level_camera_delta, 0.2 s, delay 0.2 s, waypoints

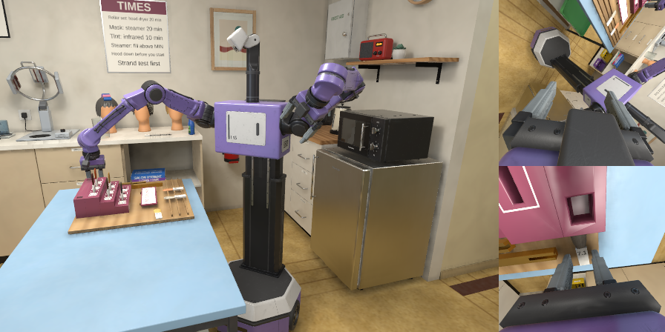R -692 468 1362, -6 98 17, -94 0 -34, 37. L 147 160 1018, -36 72 59, -57 -67 47, 94. Base. Camera 516, 0 27 96, 100 -1 0

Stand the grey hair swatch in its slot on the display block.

R500519500500499500500 L500500500500500499500 B500500500
